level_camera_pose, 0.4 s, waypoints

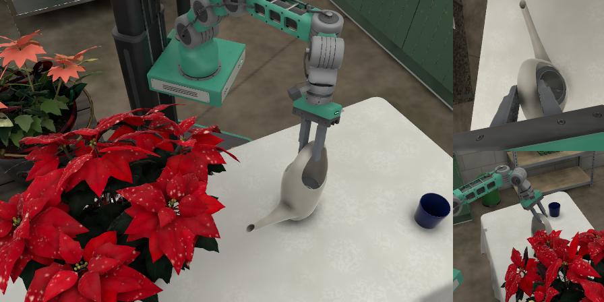R 210 886 721, -7 91 -41, -70 25 67, 32. Camera 1163, 0 77 64, 100 1 0
R552721430493591459430525567032

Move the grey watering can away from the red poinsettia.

R553724430493591458431526567000
